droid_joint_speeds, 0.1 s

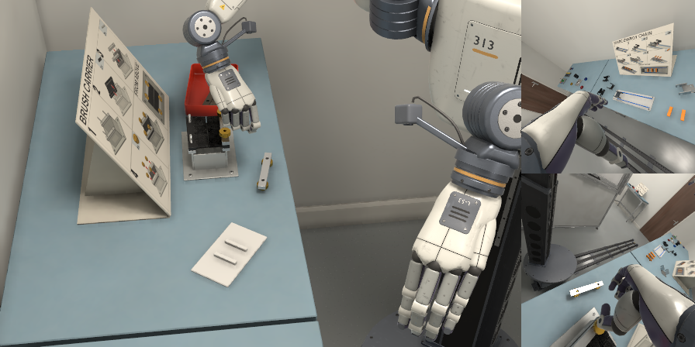R joints 79 127 -110 111 -53 64 79, 165 -501 982, -4 2 -100, 41 91 0, 16, tips 17 25 106, 17 68 108, 6 44 74, -10 40 66, -21 39 59. L joints 95 22 -66 87 60 -97 56, 629 68 1284, 0 0 -100, -100 0 0, 96, tips 15 12 123, 21 -106 124, 4 -106 125, -13 -107 122, -28 -104 102. Torso joints 806. Camera 1237 217 1998, -63 -40 -66, -52 85 -1

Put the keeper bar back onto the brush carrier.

[0.07, -0.45, -0.29, 0.17, -0.50, 0.28, -0.87, 0.84, 0.000, 0.000, 0.000, 0.000, 0.000, 0.000, 0.000, 0.000, 0.000, 0.000, 0.000, 0.000, 0.000, 0.000, 0.000, -0.07, 0.04, -0.02, 0.09, -0.04, 0.03, 0.05, 0.00, 0.000, 0.000, 0.000, 0.000, 0.000, 0.000, 0.000, 0.000, 0.000, 0.000, 0.000, 0.000, 0.000, 0.000, 0.000, 0.041]
